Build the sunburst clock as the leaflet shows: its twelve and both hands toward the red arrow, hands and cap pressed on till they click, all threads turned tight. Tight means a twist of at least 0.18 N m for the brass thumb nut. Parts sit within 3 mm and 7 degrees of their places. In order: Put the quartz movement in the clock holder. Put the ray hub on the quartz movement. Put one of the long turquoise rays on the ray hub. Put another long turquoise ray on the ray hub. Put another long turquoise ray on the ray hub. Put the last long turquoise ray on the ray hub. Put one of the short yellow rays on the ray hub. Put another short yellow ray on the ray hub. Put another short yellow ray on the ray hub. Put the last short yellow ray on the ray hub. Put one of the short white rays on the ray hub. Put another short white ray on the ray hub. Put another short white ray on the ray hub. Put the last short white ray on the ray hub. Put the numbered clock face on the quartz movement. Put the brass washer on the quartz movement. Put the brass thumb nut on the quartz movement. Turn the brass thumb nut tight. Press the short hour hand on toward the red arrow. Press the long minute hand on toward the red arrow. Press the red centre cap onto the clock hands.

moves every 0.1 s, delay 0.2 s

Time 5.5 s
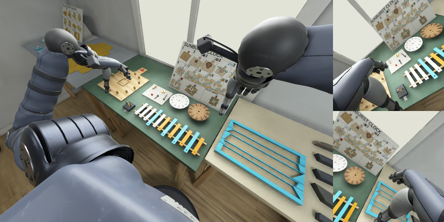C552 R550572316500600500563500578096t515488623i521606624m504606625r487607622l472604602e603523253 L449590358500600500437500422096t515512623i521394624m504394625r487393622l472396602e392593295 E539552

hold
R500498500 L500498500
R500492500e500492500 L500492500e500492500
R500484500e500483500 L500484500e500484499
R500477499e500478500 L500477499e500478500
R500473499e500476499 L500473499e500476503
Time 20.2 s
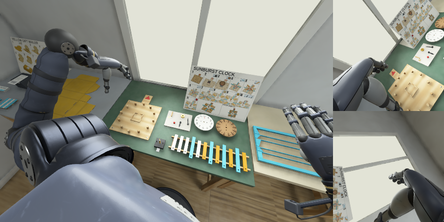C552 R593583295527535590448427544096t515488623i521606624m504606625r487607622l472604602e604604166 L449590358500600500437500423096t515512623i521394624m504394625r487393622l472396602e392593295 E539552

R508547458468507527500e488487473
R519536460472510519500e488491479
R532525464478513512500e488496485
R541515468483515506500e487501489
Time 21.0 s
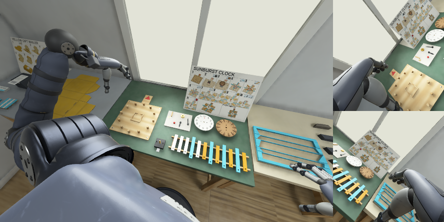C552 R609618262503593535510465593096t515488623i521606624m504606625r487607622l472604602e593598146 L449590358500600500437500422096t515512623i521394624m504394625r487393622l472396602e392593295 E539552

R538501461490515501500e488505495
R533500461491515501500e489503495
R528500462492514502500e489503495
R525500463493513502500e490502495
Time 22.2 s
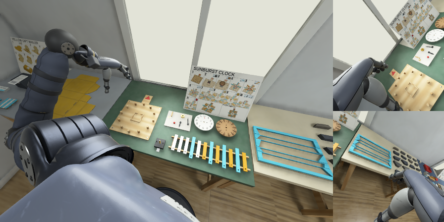C552 R640619218502600502560497580096t515488623i521606624m504606625r487607622l472604602e580601139 L449590358500600500437500423096t515512623i521394624m504394625r487393622l472396602e392593295 E539552

R501500496499501501500
hold
hold
hold
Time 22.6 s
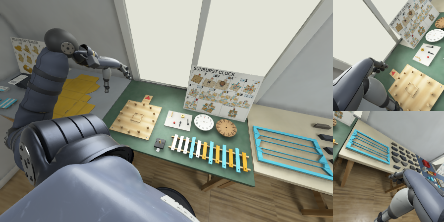C552 R641618214500600500563500578096t515488623i521606624m504606625r487607622l472604602e579601139 L449590358500600500437500422096t515512623i521394624m504394625r487393622l472396602e392593295 E539552

hold
Le508509505
Le513516508
Le515517510
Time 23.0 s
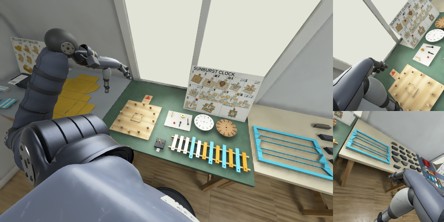C552 R642618214500600500563500578096t515488623i521606624m504606625r487607622l472604602e580600139 L449590358500600500437500422096t515512623i521394624m504394625r487393622l472396602e392593295 E539552

Le513514509
hold
hold
hold
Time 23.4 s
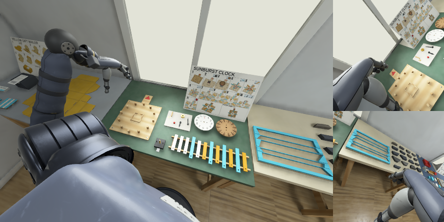C552 R642619214500600500563500578096t515488623i521606624m504606625r487607622l472604602e579600139 L449590358500600500437500423096t515512623i521394624m504394625r487393622l472396602e397599299 E539552

hold
Li501500500m501500500r500516501l500505502
Li502500500r500543492l502529507
Lm502500500r502563465l506558491
Li502500500r503549448l507559464
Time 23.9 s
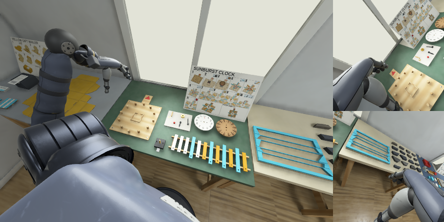C552 R642619214500600500563500578096t515488623i521606624m504606625r487607622l472604602e580600139 L449590358500600500437500422096t515512623i521394624m504394625r487396622l472397603e398600299 E539552

Lr502523457l505534455
Lr501504479l501508466
Ll500500488
L501501500t500498501i500504501m500502500r500500496l500500495
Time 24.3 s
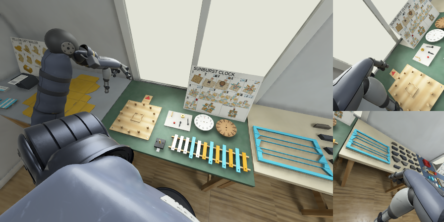C552 R642619214500600500563500578096t515488623i521606624m504606625r487607622l472604602e580600139 L449590358500600500437500422096t515512623i524395624m506394625r490460575l479462575e398600299 E539552

L505509498500499500500t500490501i500514501m500511500e496499492
L511520495500497500500t500489501i500514501m500512500r500499497e494501483
L519534492500495500500t500487501i500511500m500512500e498509477
L526547489500493500500t500495500i500503500m500505500e503517474
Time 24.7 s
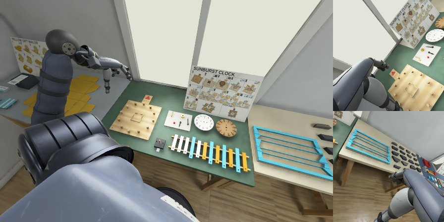C552 R642619214500600500563500578096t515488623i521606624m504606625r487607622l472604602e580600139 L449591358500600500437500422096t515509624i524400626m506397625r490460567l478461561e397599298 E539552

L530554488500492500500t500494500i500502500m500505500
L531556487500492500500m500502500l501500499
L531556487500492500500t500484500i499508500m500508499r500500498l501499498
L531555486501492499500t500496500i500501500m500502500r500500499l500500499
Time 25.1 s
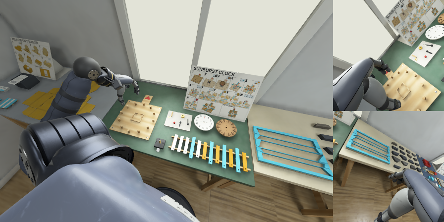C552 R642619214500600500563500578096t515488623i521606624m504606625r487607622l472604602e580600139 L459610354500600500445499417074t515498624i524410626m506408625r490460566l478461560e397605288 E539552

L531552483501492499500t500502500r500500501
L531549479501492500500t500507500r500500501l500500501
L530544475500492500500
L529539471500492500500
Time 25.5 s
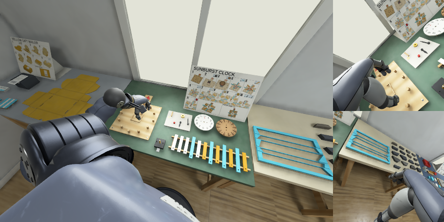C552 R642618214500600500563500578096t515488623i521606624m504606625r487607622l472604602e580600139 L472633347500600500455500411063t515490625i524413626m506413625r490460565l478461559e403613278 E539552

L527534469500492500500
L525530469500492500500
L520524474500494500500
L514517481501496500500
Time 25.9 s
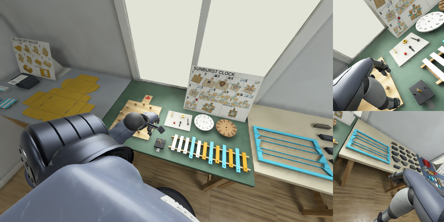C552 R642618214500600500563500578096t515488623i521606624m504606625r487607622l472604602e580600139 L485650335500600500466499406068t515495625i524412626m506412625r490460566l479461560e414623266 E539552

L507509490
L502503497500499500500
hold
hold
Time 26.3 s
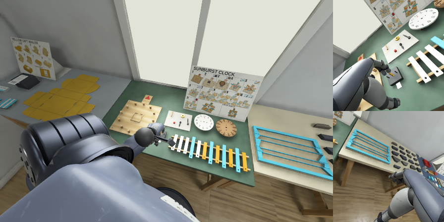C552 R641619214500600500563500578096t515488623i521606624m504606625r487607622l472604602e579600139 L491658327500600500472500404068t515495625i524412626m506412625r490460566l479461560e421625256 E539552

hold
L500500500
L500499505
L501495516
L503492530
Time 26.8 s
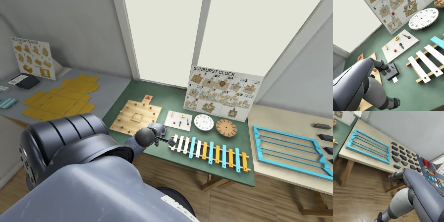C552 R642619214500600500563500578096t515488623i521606624m504606625r487607622l472604602e580600139 L491658327500600500473500404068t515495625i524412626m506412625r490460566l479461560e421626255 E539552

L505493544
L506499546
L504506532
L502509516
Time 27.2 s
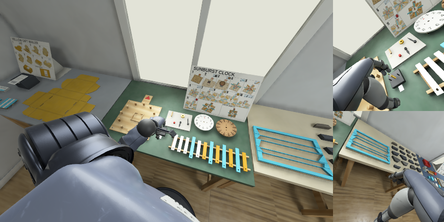C552 R642618214500600500563500578096t515488623i521606624m504606625r487607622l472604602e580600139 L493656339500600500473500404068t515495625i524412626m506412625r490460566l479461560e425629267 E539552

L500505505
hold
hold
hold
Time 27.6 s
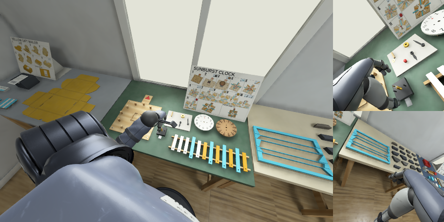C552 R642618214500600500563500578096t515488623i521606624m504606625r487607622l472604602e580600139 L494658348500600500473500404068t515495625i524412626m506412625r490460566l479461560e428630273 E539552

L500511500
L500521499
L500527499
L500528500
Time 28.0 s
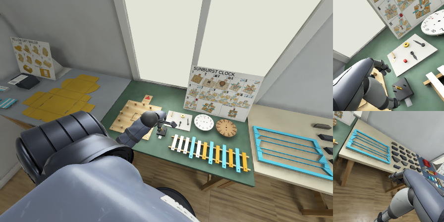C552 R642618214500600500563500578096t515488623i521606624m504606625r487607622l472604602e580600139 L494660348500600500473500404068t515495625i524412626m506412625r490460566l479461560e428630273 E539552

L500526500
L500521500
L500512500
hold
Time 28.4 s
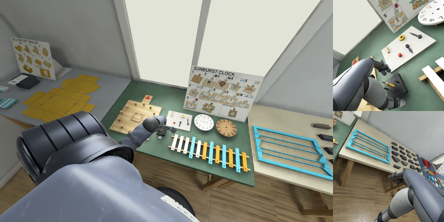C552 R642618214500600500563500578096t515488623i521606624m504606625r487607622l472604602e580600139 L494671348500600500473500404068t515495625i524412626m506412625r490460566l479461560e428630269 E539552

L499504499499500500500
hold
Li500499500
L499502500
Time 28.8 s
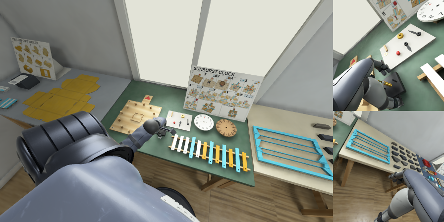C552 R642619214500600500563500578096t515488623i521606624m504606625r487607622l472604602e580601139 L494673348500600501473501404068t515495625i523412625m506412625r490460566l479461560e428630269 E539552

L500497500
L500490500
L500484500
L499482500
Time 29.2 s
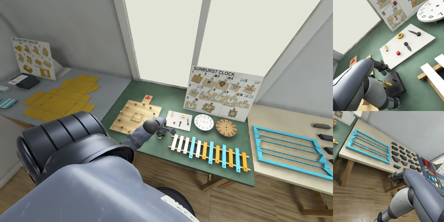C552 R642619214500600500563500578096t515488623i521606624m504606625r487607622l472604602e580600139 L494673348500600500473500404069t515495625i524411625m506412625r490460566l479461560e428630269 E539552

L500483500i500501500
L500486500
L500492500
hold
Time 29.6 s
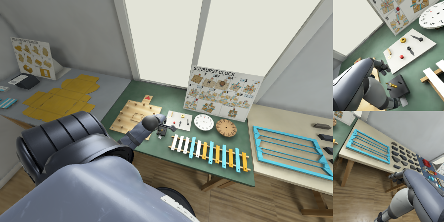C552 R642618214500600500563500578096t515488623i521606624m504606625r487607622l472604602e580600139 L494665348500600500473500404068t515495625i524411625m506412625r490460566l479461560e428630270 E539552

hold
hold
L500507499t500497500i500501500m500502500
L499513498t500487500i500506500m500506499r500500498l500500498
L499517498t500496500i500502500m500502500r500500499l501500500
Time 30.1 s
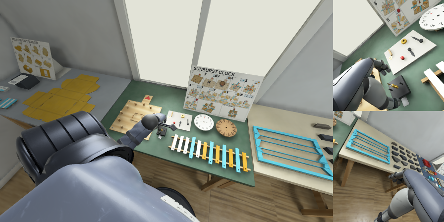C552 R642618214500600500563500578096t515488623i521606624m504606625r487607622l472604602e580600139 L494664348500600500473500404068t515495625i524412625m506412625r490460566l479461560e428630271 E539552

L500516499t500486499i500508500m500507499r500500498l500500498
L500516499t500506500i500498500m500498501r500500501l500500501
L500513499
L500508500
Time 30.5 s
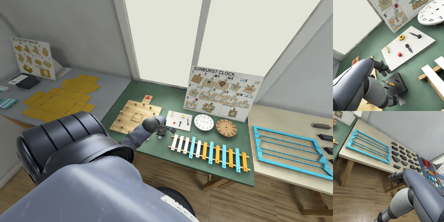C552 R642618214500600500563500578096t515488623i521606624m504606625r487607622l472604602e580600139 L494670347500600500473500404056t515487625i523416625m506416625r490460565l479461559e428630269 E539552

L500503500
hold
hold
Lt500497500i500504500m500504500
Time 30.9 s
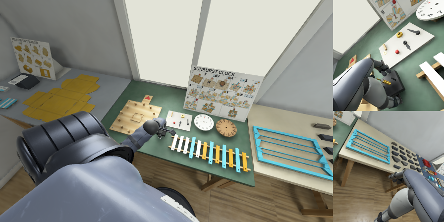C552 R642618214500600500563500578096t515488623i521606624m504606625r487607622l472604602e580600139 L494674347500600500473500404064t515493625i524414625m506414626r490460566l478461559e428630268 E539552

Lt500496500i500505500m500505500
Lm500505500
Lt500496500i500505500m500505500
Lt500497500i500505500m500506500
Lt500501500i500505500m500506500
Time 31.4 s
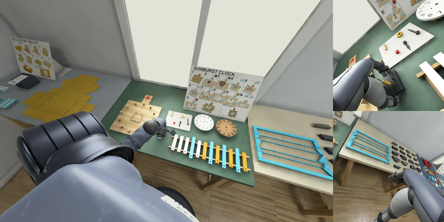C552 R642618214500600500563500578096t515488623i521606624m504606625r487607622l472604602e580600139 L494674347500600500473500404056t515490625i523418625m506418626r490460566l478461559e428630268 E539552

Lt500496500i500501500m500502499
Lt500487498i500503499m500504498r500500498l501500498
Lt501478497i499506499m500506498r500500497
Lt501478497i499508499m500509498l501500497
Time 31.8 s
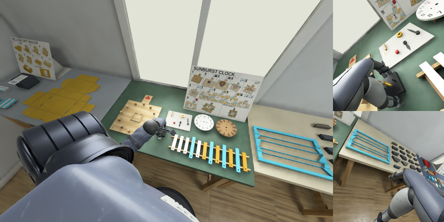C552 R642618214500600500563500578096t515488623i521606624m504606625r487607622l472604602e580600139 L494674347500600500473500404054t515491625i524422626m506422626r490460566l478461559e428630268 E539552

Lt501479497i499512499m500512498r500500497
Lm500513497r500500497l501500498
Ll500500498
Lm500512497r500500497l500500498
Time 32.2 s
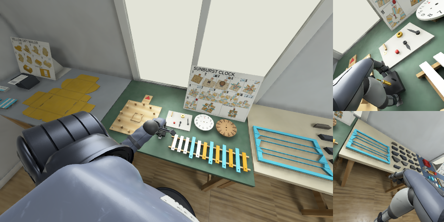C552 R642618214500600500563500578096t515488623i521606624m504606625r487607622l472604602e580600139 L494674347500600500473500404051t515487624i523421625m506421626r490460562l479461556e428630268 E539552

hold
L500499500r500499497l500499498
L500494500
L500489501
L500491501r499499498l500499498
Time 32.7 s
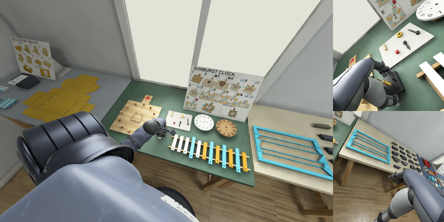C552 R642618214500600500563500578096t515488623i521606624m504606625r487607622l472604602e580600139 L494674347500600500473500404051t515487624i524421626m507421626r490460558l479460553e428630268 E539552

L500496500
hold
Lr500498499l500499499
L499498500
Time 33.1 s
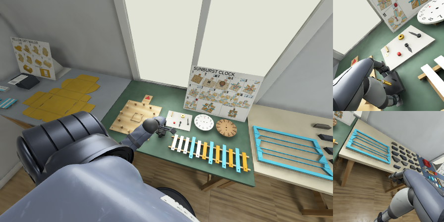C552 R642618214500600500563500578096t515488623i521606624m504606625r487607622l472604602e580600139 L494671347500600500473500404051t515487624i524421626m507421625r490458556l478459551e428630268 E539552

L496490503500502500500
L489482507500506500500
L476480515500514500500
L464483522500524500500
L462488523500533500500
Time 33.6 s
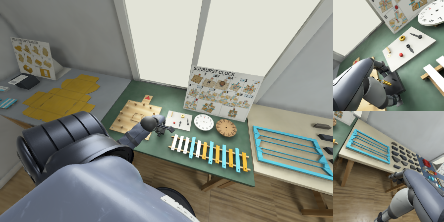C552 R641619214500600500563500578096t515488623i521606624m504606625r487607622l472604602e579600139 L491667348500600500469500405051t515487624i524421626m507421625r490457556l478458551e425629271 E539552

L467492521500538500500
L474495517500539500500
L479496514500537499500
L482497512500536499500e486451540
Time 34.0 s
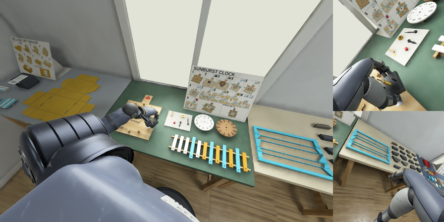C552 R642618214500600500563500578096t515488623i521606624m504606625r487607622l472604602e580600139 L478662357499600500431499427051t515487624i524421626m507421625r490457556l478458551e401609287 E539552

L483498511500536500500e499473531
L484499511500538500500e508491525
L486500509499540500500e514501524
L487499509499541500500t502479496
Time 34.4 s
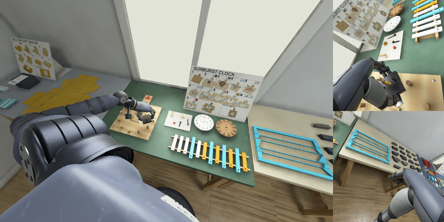C552 R642619214500600500563500578096t515488623i521606624m504606625r487607622l472604602e579601139 L469661362499600501404499473051t515487624i524421626m507421625r490457556l478458551e393589304 E539552

L487500508500541500500
L487500508500541500500
L488501507499541500500
L489501507500541500500
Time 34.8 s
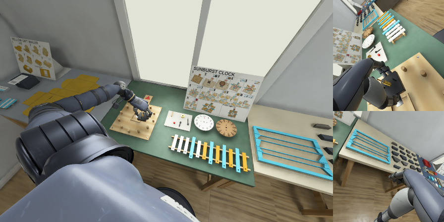C552 R642619214500600500563500578096t515488623i521606624m504606625r487607622l472604602e579601139 L463661366499600501405499532051t516487624i524422626m507422625r490457556l478458551e400590314 E539552

L489501507500541501500
L489501507500540501500
L489502507500540501500
L490503506500541501500
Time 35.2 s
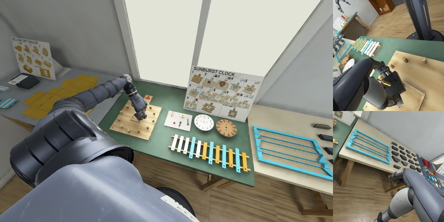C552 R642619214500600500563500578096t515488623i521606624m504606625r487607622l472604602e580601139 L458661369500600501440500580051t516487624i524422626m507422625r490457556l478458551e412593324 E539552

L490504507500541501500e519495516
L490506506500539501500e513489516
L490508506500534502500e510491512
L494513504500524501500e509499506
